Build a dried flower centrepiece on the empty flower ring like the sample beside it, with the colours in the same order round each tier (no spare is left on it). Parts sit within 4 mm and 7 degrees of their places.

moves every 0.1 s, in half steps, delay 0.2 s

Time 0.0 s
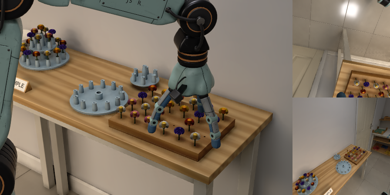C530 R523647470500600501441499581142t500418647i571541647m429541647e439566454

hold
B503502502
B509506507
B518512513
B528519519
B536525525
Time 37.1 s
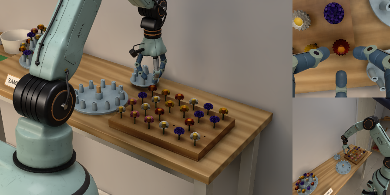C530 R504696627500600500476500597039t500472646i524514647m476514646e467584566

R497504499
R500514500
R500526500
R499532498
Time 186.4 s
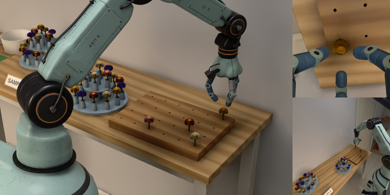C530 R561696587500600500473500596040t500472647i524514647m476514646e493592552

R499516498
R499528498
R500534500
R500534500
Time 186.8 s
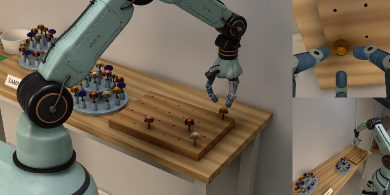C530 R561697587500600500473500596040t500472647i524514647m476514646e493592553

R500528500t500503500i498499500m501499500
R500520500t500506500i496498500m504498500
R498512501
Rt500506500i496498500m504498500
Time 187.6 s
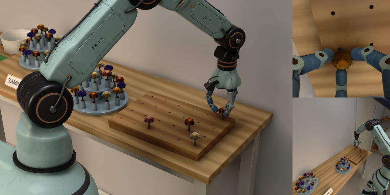C530 R561706587500600500473500596029t500479647i520512647m480512646e496596554

R500490500t500507498i494497497m505497498
R500474500m505497498
R493458504t500505498i495496498m504497498
R482448508t500504498i496497498m504498498
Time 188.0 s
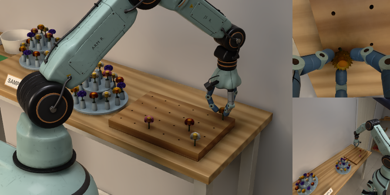C530 R561705587500600500473500596027t500480647i520512647m481511647e495595554

R456450520
R428458531
R411464538
R406468541
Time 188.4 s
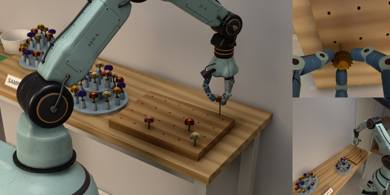C530 R556695589500600500473500596027t500480647i520512646m481512646e489589553

R405472542
R405472542i495496498m504497498
R405472544t500505498m505496498
R405470544i494496498
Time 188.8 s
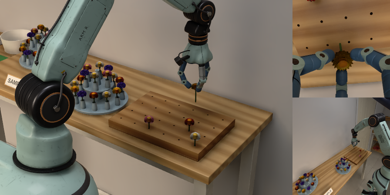C530 R536688598501600500473500596027t500480647i520512646m481512646e476580553

R406470541
R406472541m505497498
R406472541
R407472543
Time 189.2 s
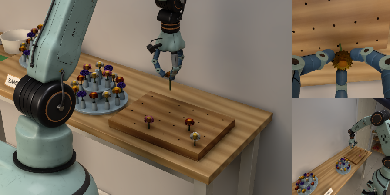C530 R516681606501600500473500596027t500480647i520512647m481511646e464574551

R407470543
R407472543
R405472542
R405472542
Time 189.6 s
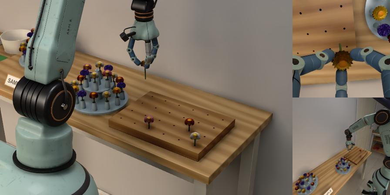C530 R495675615501600500473500596027t500480647i520512647m481511646e456571549

R407472543
R407472543
R411482541
R416494538
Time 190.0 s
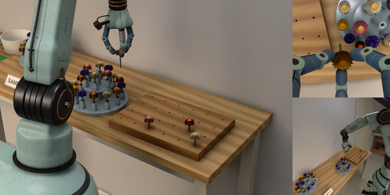C530 R474669624501600500473500596027t500480647i520512647m481511646e450570549

R438512528
R468526516t500504499i495496498m504497498
R490524506i496496498
Rm504498499
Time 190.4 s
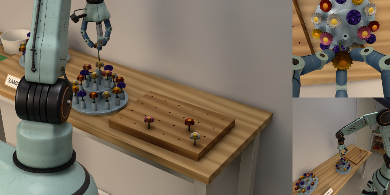C530 R456667631500600500473501596027t500480647i520512647m481511646e446570552

Ri496497498
hold
hold
R501504497506500499500
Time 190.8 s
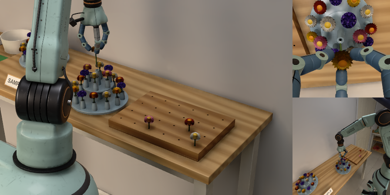C530 R455670632500600500473500596027t500480647i520511647m481512646e446571554

R501508493513500499500
R500512491513500499500
R499518494509500500500
R499522498
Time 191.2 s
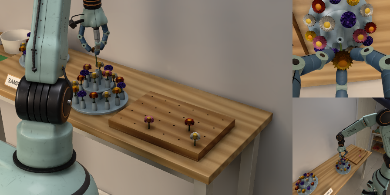C530 R455671632500600505473496596027t500480647i520512646m481512646e446570551

R500524500502500499500
R500526500
R500528500
R500526500
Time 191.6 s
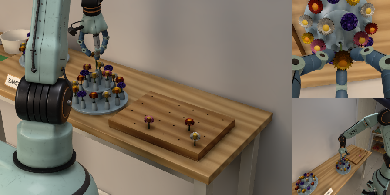C530 R455676631500600509473492596027t500480647i520512646m481512646e446570550

R500526500t500504498i496498498m503497498
R500520500t500502499i498499499m501499499
R500510500t500499500i501500500m499500500
R500504500t500497500i502501500m498501500
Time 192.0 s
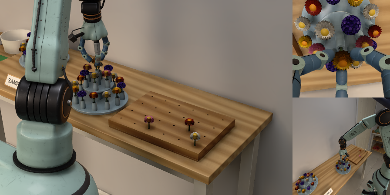C530 R455682631501600509473492596027t500480647i520512646m481512646e446571553

Rt500495500i504502500m496502500
Ri504502500m496502500
Rt500496500i501500500m498501500
hold
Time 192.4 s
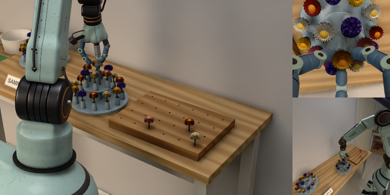C530 R455683631501600509473492596033t500477647i522513646m479513646e447571554

R500492500
R500476500498500501500
R505462497496500500500
R515454489
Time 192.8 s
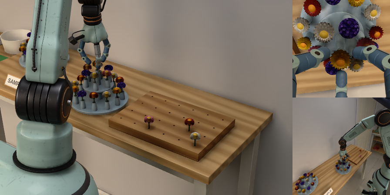C530 R455683631501600509473492596038t500473647i523513646m477514646e447571554

R534458479496500500500
R556466464
R572476453496500500500
R576482448
